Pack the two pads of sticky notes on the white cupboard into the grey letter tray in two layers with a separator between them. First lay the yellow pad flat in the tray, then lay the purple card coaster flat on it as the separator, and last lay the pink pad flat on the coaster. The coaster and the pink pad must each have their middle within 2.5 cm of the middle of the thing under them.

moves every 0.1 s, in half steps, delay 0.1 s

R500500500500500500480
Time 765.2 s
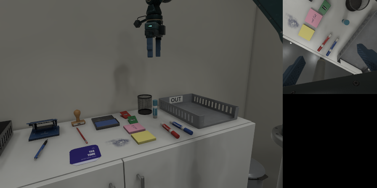C512 R513502441500600500534500594110

R498506497500502500500
R494518489500504500500
R489538476500512500500
R484560462500520500500
R480578450500530500500
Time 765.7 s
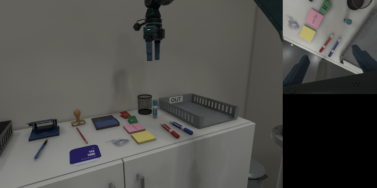C512 R511509436500600500541500591090

R477586447500536500500
R476588445500538500500
R477584447500538500500
R479582448500540500500
R478582451500540500500
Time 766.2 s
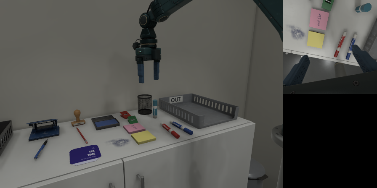C512 R506530423500600500568500574090

R478586451500540500500
R478590451500538500500
R479594453501538502500
R479602453500536503500
R484602462498526501500
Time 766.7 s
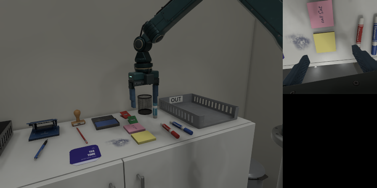C512 R500553412500600500588500548090

R488600471500514500500
R492582483
R496558491
R499530498
hold
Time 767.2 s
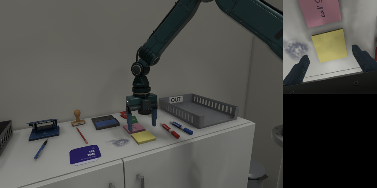C512 R499571407500600500591500542090

R500502500
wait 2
R501510502
R501520502
R501532502
R501536502
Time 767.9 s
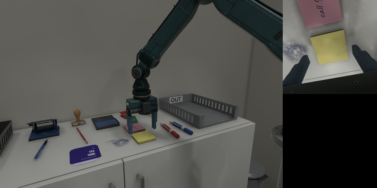C512 R499574407500600500591500542090

R501534502
R501526502
R500514500
hold
hold
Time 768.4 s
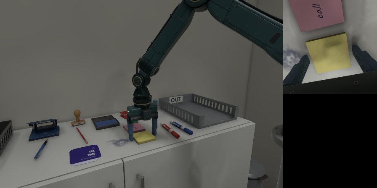C512 R499580408500600500591500542090

R500500500500500500481
hold
hold
hold
hold
hold
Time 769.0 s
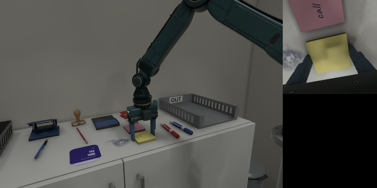C512 R499580408500600500591500542075

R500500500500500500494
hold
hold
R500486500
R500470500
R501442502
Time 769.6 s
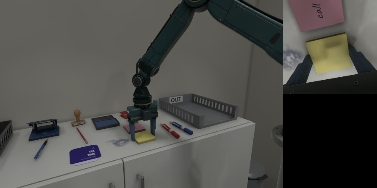C512 R499578408500600500591500542075

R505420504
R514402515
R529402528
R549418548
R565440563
